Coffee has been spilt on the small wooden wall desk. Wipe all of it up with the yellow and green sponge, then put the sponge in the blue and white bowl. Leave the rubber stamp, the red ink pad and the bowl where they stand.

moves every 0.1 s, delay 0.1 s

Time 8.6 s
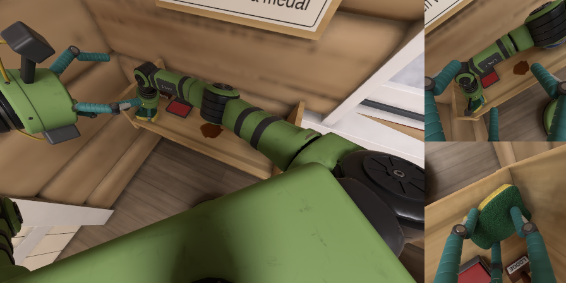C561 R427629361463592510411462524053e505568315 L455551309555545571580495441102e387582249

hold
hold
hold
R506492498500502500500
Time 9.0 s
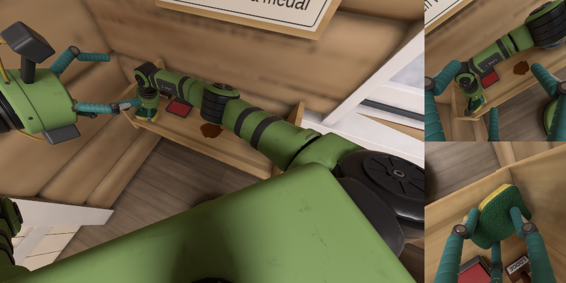C561 R427630361463592510411462524052e505569315 L454551309555545571580495441102e387582249

R514483495500504500500
R526479491500508500500e549513524
R536482487499511500500
R545487483499514500500
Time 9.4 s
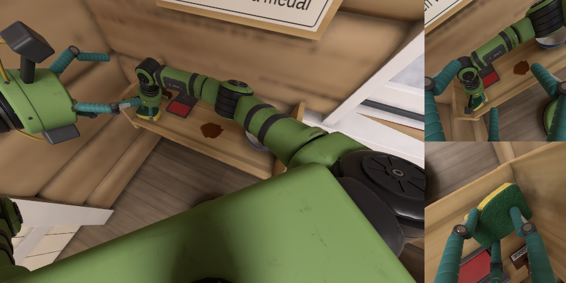C561 R433624358464592513412462529051e515570320 L455551309555545571580495441102e387582248

R553493479499518500500
R559498477500521500500
R562502476499522500500
R563502476499522500500
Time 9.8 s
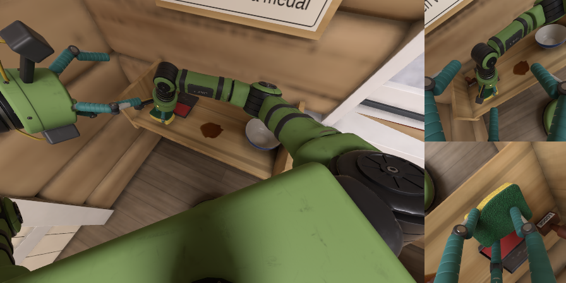C561 R451622351467592521421461548051e536576326 L455551309555545571580495441102e387582248

R563502475499523499500
R563502475499523499500
R563504475499522499500
R560508477499520499500
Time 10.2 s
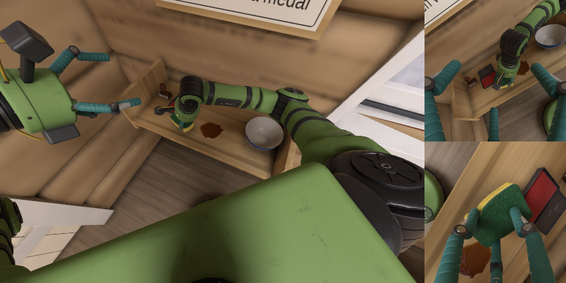C561 R471622343473592527435461566051e555580325 L455551309555545571580495441102e387582248

R552514480500517499500
R541518485500512499500
R526519490500507499500
R513515495
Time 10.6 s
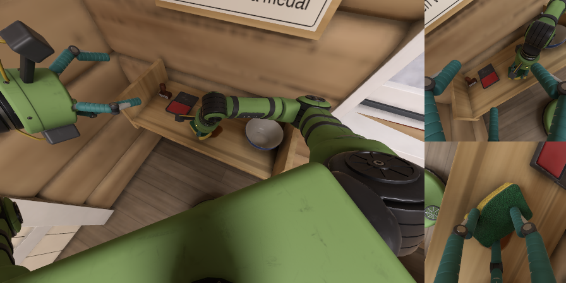C561 R491627336480592533451462579051e571583320 L454551309555545571580495441102e387582248

R504509498
hold
hold
hold
